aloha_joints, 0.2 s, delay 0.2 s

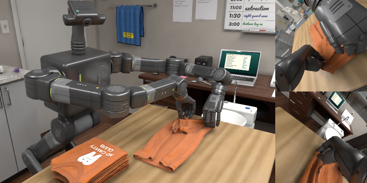R joints 91 -11 -89 67 94 -54 -16, 433 252 21, 0 -1 -100, 0 100 -1, 0, tips 15 38 124, 24 54 126, 4 53 126, -13 51 122, -28 53 110. L joints 85 44 -76 66 115 -80 -72, 562 248 20, 0 0 -100, 0 100 0, 0, tips 14 -41 124, 19 -53 126, 4 -52 124, -13 -51 122, -28 -53 110. Torso joints 223. Base. Camera 882 -752 543, -54 77 -34, 82 57 -2
[1.489, 0.776, -1.323, 1.159, 2.006, -1.393, -1.251, 0.00, 0.014, -0.041, 0.124, 0.019, -0.053, 0.126, 0.004, -0.052, 0.124, -0.013, -0.051, 0.122, -0.028, -0.053, 0.110, 1.596, -0.185, -1.557, 1.163, 1.644, -0.940, -0.280, 0.00, 0.015, 0.038, 0.124, 0.024, 0.054, 0.126, 0.004, 0.053, 0.126, -0.013, 0.051, 0.122, -0.028, 0.053, 0.110, 0.223, 0.000, 0.000, 0.000]

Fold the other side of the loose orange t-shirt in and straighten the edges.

[1.486, 0.784, -1.318, 1.148, 2.007, -1.403, -1.267, 0.40, 0.015, -0.021, 0.124, 0.022, -0.077, 0.124, 0.004, -0.072, 0.125, -0.013, -0.072, 0.121, -0.027, -0.074, 0.110, 1.594, -0.210, -1.553, 1.131, 1.645, -0.944, -0.289, 0.40, 0.015, 0.020, 0.125, 0.021, 0.073, 0.125, 0.004, 0.073, 0.125, -0.012, 0.071, 0.122, -0.027, 0.074, 0.109, 0.223, 0.000, 0.000, 0.000]
